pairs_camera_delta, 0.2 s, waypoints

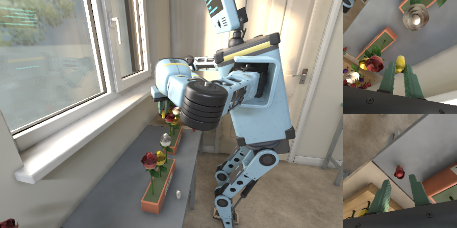R 156 67 1184, -11 86 49, -62 33 -71, 35. L -37 -16 790, -10 76 64, -92 17 -34, 17. Base. Camera 590, -3 -92 -39

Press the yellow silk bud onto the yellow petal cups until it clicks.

R: position x=+0 y=+0 z=+0 rotation rx=-0.1 ry=+0.0 rz=+0.0 | L: position x=+12 y=-21 z=+47 rotation rx=-1.2 ry=-3.2 rz=-2.1 grip=-10 | base forward=+0 left=+0 turn_left=+0.0
